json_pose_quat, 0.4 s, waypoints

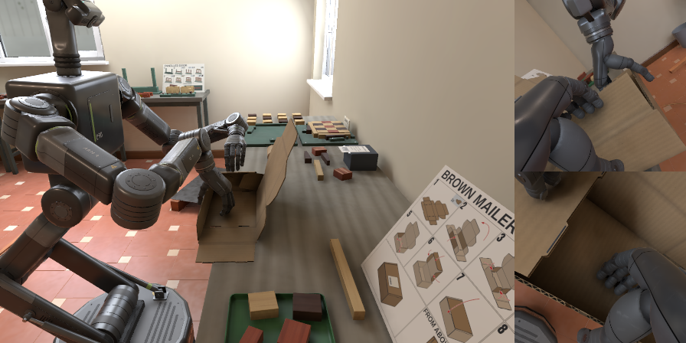R 396 -32 811, -35 8 -94, 94 0 -35, 64, tips 15 8 125, 22 89 125, 4 85 126, -12 81 122, -28 83 109. L 444 118 868, 0 -51 -86, 0 86 -51, 71, tips 15 -4 124, 21 -90 125, 4 -91 125, -12 -90 122, -27 -90 109. Base. Camera 556 -932 1304, -2 92 -39, 100 1 -2
{"right": {"position": [0.396, -0.032, 0.811], "rotation": [0.151, -0.700, -0.692, 0.098], "gripper": 0.064, "thumb": [0.015, 0.008, 0.125], "index": [0.022, 0.089, 0.125], "middle": [0.004, 0.085, 0.126], "ring": [-0.012, 0.081, 0.122], "little": [-0.028, 0.083, 0.109]}, "left": {"position": [0.444, 0.118, 0.868], "rotation": [0.001, -0.001, 0.965, -0.263], "gripper": 0.071, "thumb": [0.015, -0.004, 0.124], "index": [0.021, -0.090, 0.125], "middle": [0.004, -0.091, 0.125], "ring": [-0.012, -0.090, 0.122], "little": [-0.027, -0.090, 0.109]}, "base": [0.000, 0.000, 0.000]}

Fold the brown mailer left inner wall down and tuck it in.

{"right": {"position": [0.391, -0.033, 0.806], "rotation": [0.157, -0.699, -0.689, 0.109], "gripper": 0.096, "thumb": [0.015, -0.011, 0.124], "index": [0.021, 0.106, 0.124], "middle": [0.005, 0.110, 0.125], "ring": [-0.013, 0.105, 0.122], "little": [-0.028, 0.105, 0.103]}, "left": {"position": [0.442, 0.120, 0.868], "rotation": [0.001, -0.002, 0.966, -0.260], "gripper": 0.068, "thumb": [0.015, -0.005, 0.124], "middle": [0.004, -0.085, 0.125], "ring": [-0.013, -0.091, 0.122], "little": [-0.027, -0.092, 0.109]}}
